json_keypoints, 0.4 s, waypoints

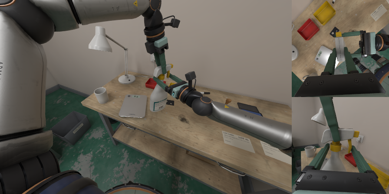R 543 138 1067, 59 80 1, 80 -59 0, 72. L 528 140 1110, 25 -19 -95, -60 -80 0, 24. Camera 118 35 1303, 69 31 -65, 41 -91 0
{"right": {"points": [472.2, 41.7, 1066.0, 506.4, 165.5, 1067.2, 580.3, 111.0, 1067.2]}, "left": {"points": [497.4, 163.4, 1223.8, 514.5, 122.9, 1110.0, 540.8, 158.0, 1109.9]}}

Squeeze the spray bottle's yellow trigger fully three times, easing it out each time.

{"right": {"points": [469.3, 46.0, 1066.2, 509.2, 165.7, 1067.5, 572.2, 119.1, 1067.5]}, "left": {"points": [496.2, 163.5, 1226.5, 520.7, 132.4, 1112.8, 532.8, 148.5, 1112.7]}}
